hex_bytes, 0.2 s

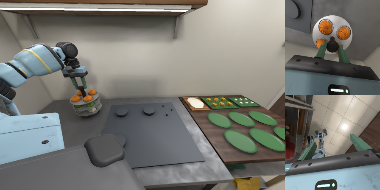R 399 159 -253, 0 100 0, 66 0 -75, 110. L -381 266 529, 0 100 0, -99 0 -16, 36. Base. Head 49 32. Camera 1313, 0 52 85, 100 0 0

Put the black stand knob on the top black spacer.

8008008008008008000008018008008037EE924924800800800800800
